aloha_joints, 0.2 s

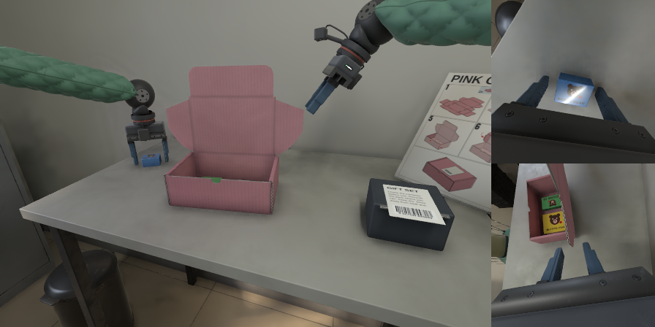R joints 83 47 -82 89 115 -74 -60, 857 -191 206, -9 57 -82, 99 13 -1, 35. L joints 89 43 -107 84 91 -72 68, 886 311 17, 0 0 -100, 47 -88 0, 85. Torso joints 658. Base. Camera 225 -213 321, 88 27 -39, 28 -96 -3
[1.549, 0.758, -1.869, 1.457, 1.587, -1.251, 1.194, 0.78, 1.448, 0.821, -1.429, 1.555, 2.007, -1.287, -1.043, 0.32, 0.658, 0.000, 0.000, 0.000]

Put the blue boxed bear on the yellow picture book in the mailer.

[1.556, 0.756, -1.880, 1.459, 1.591, -1.242, 1.195, 0.78, 1.448, 0.822, -1.429, 1.556, 2.007, -1.286, -1.043, 0.32, 0.658, 0.000, 0.000, 0.000]
